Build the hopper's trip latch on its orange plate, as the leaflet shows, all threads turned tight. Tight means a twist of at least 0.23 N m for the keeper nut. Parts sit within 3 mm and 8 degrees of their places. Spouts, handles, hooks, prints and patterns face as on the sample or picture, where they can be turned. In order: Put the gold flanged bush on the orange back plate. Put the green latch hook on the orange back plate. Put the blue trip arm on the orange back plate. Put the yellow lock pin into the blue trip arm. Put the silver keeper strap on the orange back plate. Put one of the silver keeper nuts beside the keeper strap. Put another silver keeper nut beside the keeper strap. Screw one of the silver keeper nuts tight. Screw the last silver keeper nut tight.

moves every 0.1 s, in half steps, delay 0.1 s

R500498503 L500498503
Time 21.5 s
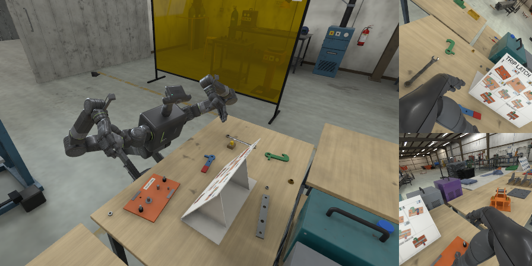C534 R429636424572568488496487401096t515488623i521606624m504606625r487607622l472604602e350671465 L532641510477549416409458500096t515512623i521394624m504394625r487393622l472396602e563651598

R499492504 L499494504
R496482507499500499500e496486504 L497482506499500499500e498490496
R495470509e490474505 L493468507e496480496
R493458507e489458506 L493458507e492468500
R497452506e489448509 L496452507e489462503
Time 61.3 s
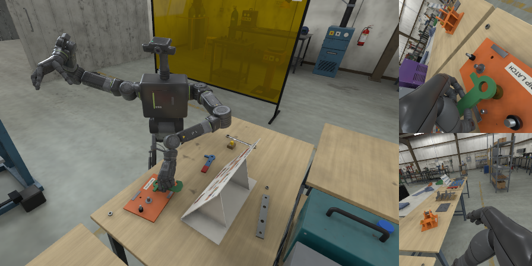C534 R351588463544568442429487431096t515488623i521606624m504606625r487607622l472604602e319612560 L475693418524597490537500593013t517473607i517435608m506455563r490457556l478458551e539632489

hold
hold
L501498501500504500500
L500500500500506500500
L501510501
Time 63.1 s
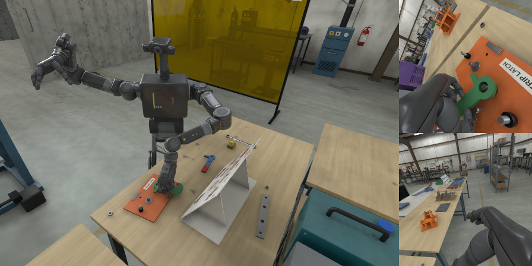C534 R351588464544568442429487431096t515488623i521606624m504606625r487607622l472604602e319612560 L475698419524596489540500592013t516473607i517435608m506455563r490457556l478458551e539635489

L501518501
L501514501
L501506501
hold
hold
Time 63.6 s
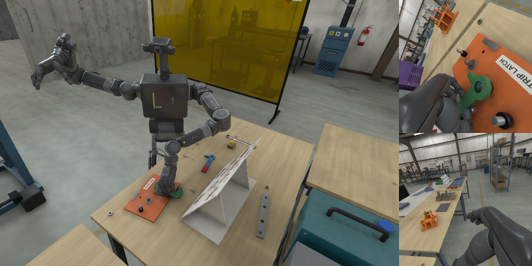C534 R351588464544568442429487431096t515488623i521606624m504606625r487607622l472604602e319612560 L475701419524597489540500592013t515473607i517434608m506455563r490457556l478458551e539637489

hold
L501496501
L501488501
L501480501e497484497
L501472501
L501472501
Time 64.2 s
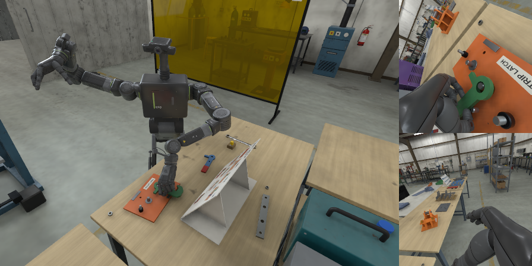C534 R351588463544568442429487431096t515488623i521606624m504606625r487607622l472604602e319612560 L475699419524597490540500592013t515473607i517434608m506455563r490457556l478458551e539635489

L503480503
L501486501
hold
hold
hold
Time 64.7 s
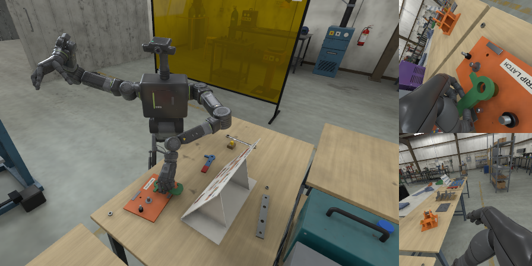C534 R351588463544568442429487431096t515488623i521606624m504606625r487607622l472604602e319612560 L475696419524596489540500592013t515473607i517434608m506455563r490457556l478458551e539634489

L500498503497496497500
L500500503494492497500
L500502503494492497500t502484492i503517490
L503502503496494496500
L502500504497498497500
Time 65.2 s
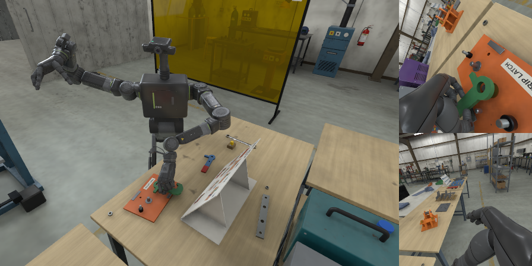C534 R351588463544568442429487431096t515488623i521606624m504606625r487607622l472604602e319612560 L475698419527595487535502593013t516473607i517435608m506455563r490457556l478458551e538635488

hold
hold
L501496501500502500500
L501496501500504500500
hold
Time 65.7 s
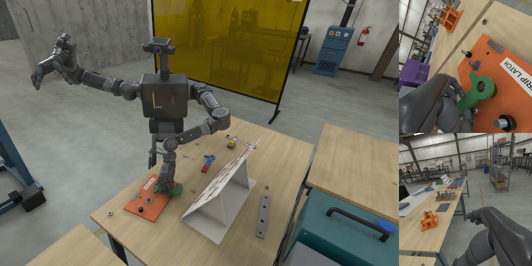C534 R351588463544568442429487431096t515488623i521606624m504606625r487607622l472604602e319612560 L475698419528595486537503593013t516473607i517435608m506455563r490457556l478458551e538635488

L501496501500502500500
L501502501
L501508501
L500512503
L500514503
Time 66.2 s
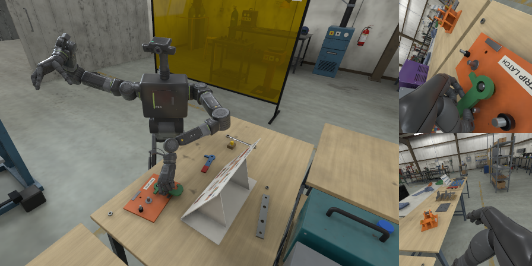C534 R351588464544568442429487431096t515488623i521606624m504606625r487607622l472604602e319612561 L475700419528595486538503593013t516473607i517435608m506455563r490457556l478458551e538636488

L501510501
L501506501
hold
hold
L501500501
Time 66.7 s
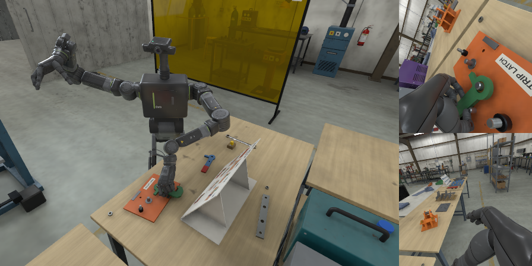C534 R351588464544568442429487431096t515488623i521606624m504606625r487607622l472604602e319612560 L475702419527595486538503593013t515473607i517434608m506455563r490457556l478458551e538637488

hold
L501500501t502488495i503513493
Lt501496498i501505498
L501496501t500501500i500499500
L500492503
L500484503t500503500i499498500
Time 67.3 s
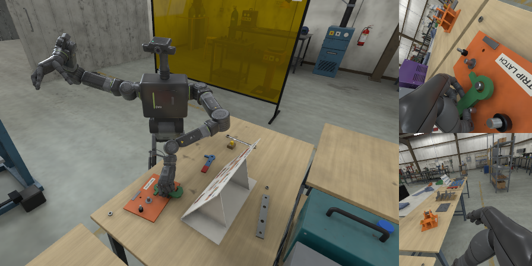C534 R351588464544568442429487431096t515488623i521606624m504606625r487607622l472604602e319612560 L475702419527595486538503593014t515473607i517433609m506455563r490457556l478458551e538637488

L505466507499502501500t500503500i499498500e510476501
L514450515499504501500t500507501i499494500m500500502r500501501l500501501
L533440532500508503500t501504500m500501505r500501502l500500503
L551436551500512503500i500496499m500502507r500502506l500501503
L565448569500516503500m500501507r500501504l501502506
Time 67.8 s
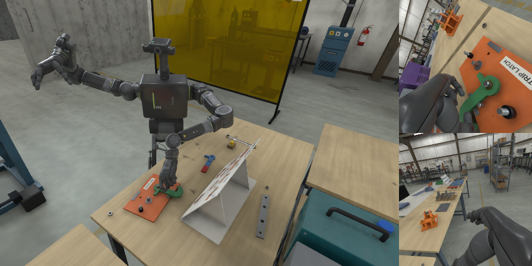C534 R351588464544568442429487431096t515488623i521606624m504606625r487607622l472604602e319612561 L479690423525595484542504591023t515480607i516427609m506456566r490458557l478459553e549630493

L571462577499518504500t501500499m500500506r500503504e594476563
L572478578500518506500r500501505l500500503
L572490578500520506500l500500502
L572500578500520503500m500500501
L572500578500520503500r500500502
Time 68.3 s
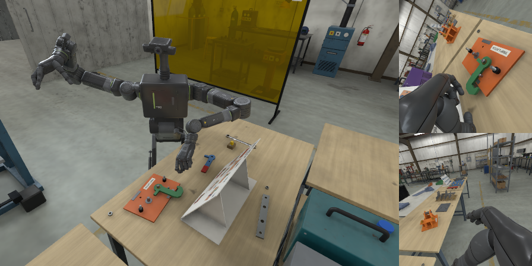C534 R351588464544568442429487431096t515488623i521606624m504606625r487607622l472604602e319612560 L498683444518596479557507582023t516479606i517427608m506456573r490460565l478460558e574627514

L571500577499518504500r500500501l501500501
L574500577497518503500
L572502578499520501500
L572500578497520503500
L572500575497518503500
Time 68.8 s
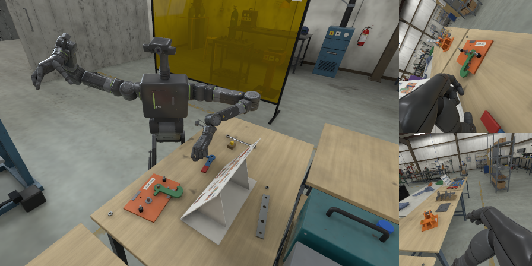C534 R351588464544568442429487431096t515488623i521606624m504606625r487607622l472604602e319612560 L516684465512596474570510570023t516479606i517427608m506456574r490460566l479461559e589630546

L571500574499518501500
L571500574499520501500
L573500574499520501500
L573500574497518500500e483520627
L572502572499518499500e475522615
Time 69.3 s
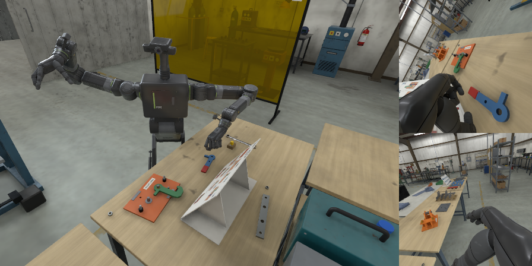C534 R351588464544568441429487431096t515488623i521606624m504606625r487607622l472604602e319612560 L535683486505595469581514557023t516479606i517427608m506456574r490460566l479461559e590634583

L571502574500520497500e469524601
L569500573503518494500e464522588
L571506574505518491500e465522576
L569510573505518488500
L566514567506516487500
